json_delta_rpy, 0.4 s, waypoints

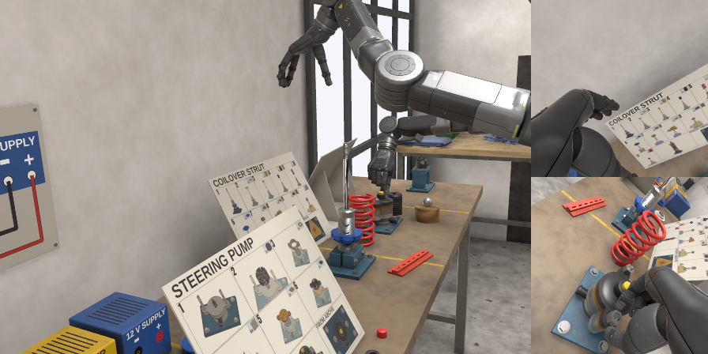R 526 -380 111, 0 0 -100, 4 100 0, 12, tips 14 27 124, 15 66 125, 7 43 74, -10 40 66, -22 39 59. L 614 46 502, 0 0 -100, -100 0 0, 96, tips 15 12 123, 21 -106 124, 4 -106 125, -13 -107 122, -28 -104 102. Base. Camera 78 1254 567, 47 -85 -23, -88 -48 -5

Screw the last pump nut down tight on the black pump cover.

{"right": {"position": {"x": 0.7, "y": 0.4, "z": -0.9}, "rotation": {"roll": 0.0, "pitch": 0.1, "yaw": 2.0}, "grip": 0.05, "thumb": {"thumb_x": 0.0, "thumb_y": 5.0, "thumb_z": 0.0}, "index": {"index_x": 0.0, "index_y": -5.0, "index_z": 0.0}, "middle": {"middle_x": -0.2, "middle_y": 0.2, "middle_z": -0.4}, "ring": {"ring_x": -0.1, "ring_y": 0.0, "ring_z": 0.0}, "little": {"little_x": 0.0, "little_y": 0.7, "little_z": -0.3}}, "left": {"position": {"x": 0.7, "y": 0.4, "z": -0.5}, "rotation": {"roll": -0.1, "pitch": 0.1, "yaw": 0.0}}, "base": {"forward": 0.1, "left": 0.3, "turn_left": 0.0}}
